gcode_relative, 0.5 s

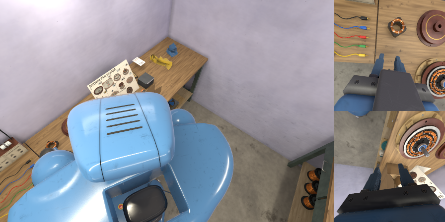R 349 -3 221, 37 -24 -90, 54 84 0, 50. L 444 408 166, 41 16 -90, 39 -92 1, 32. Base. Camera -190 50 1380, 46 -33 -83, -43 -90 11

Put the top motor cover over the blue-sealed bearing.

T1 G91 G1 X0.4 Y-0.3 Z-0.1
T2 G91 G1 X0.4 Y-0.3 Z0.0
M100 (base) 56.2 -91.0 -13.7
